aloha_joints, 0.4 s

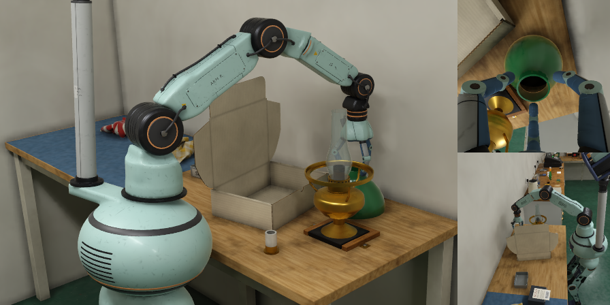R joints 22 49 71 3 55 41, 568 -234 913, 0 0 -100, 44 -90 0, 72, tips 0 -43 146, 38 22 147, -38 22 146. Torso joints 298. Base. Camera -1085 -1191 1592, 71 63 -31, 65 -76 -5
[0.383, 0.847, 1.240, 0.046, 0.953, 0.713, 0.50, 0.000, -0.043, 0.146, 0.038, 0.022, 0.147, -0.038, 0.022, 0.146, 0.298, 0.000, 0.000, 0.000]

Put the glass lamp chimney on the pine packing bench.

[0.412, 0.695, 1.297, 0.047, 1.047, 0.834, 0.49, 0.000, -0.043, 0.147, 0.037, 0.021, 0.146, -0.038, 0.022, 0.146, 0.298, 0.000, 0.000, 0.000]
